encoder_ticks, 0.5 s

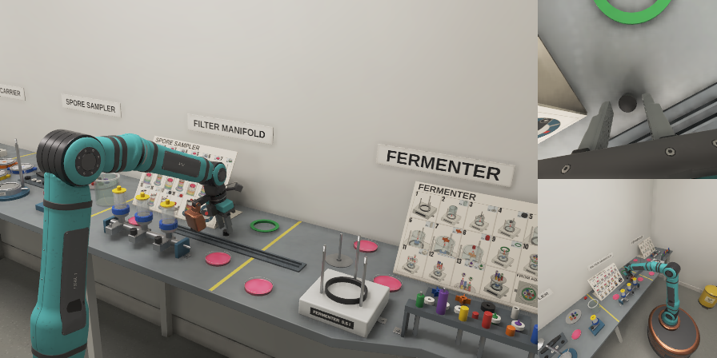R joints -18 5 109 -5 52 -161, 708 196 31, 26 1 -97, 3 -100 0, 40. Base. Camera -167 -1050 745, 62 72 -33, 76 -64 3
1840,2105,3285,1986,2636,221,40,0,0,2048

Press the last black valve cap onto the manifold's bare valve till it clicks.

1840,2109,3295,1985,2622,223,0,0,0,2048
